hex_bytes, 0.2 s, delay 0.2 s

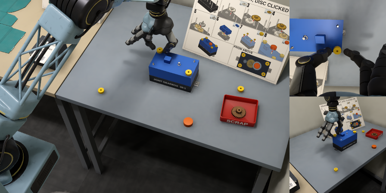R -17 1168 1102, 0 100 -1, -91 1 42, 33, tips 0 -29 176, 30 122 159, 0 27 178, -30 125 156. Base. Camera 1291, -5 80 59, 100 6 0

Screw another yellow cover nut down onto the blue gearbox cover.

8038088008047FB369C7F800800800800800800800800800800800800800800800
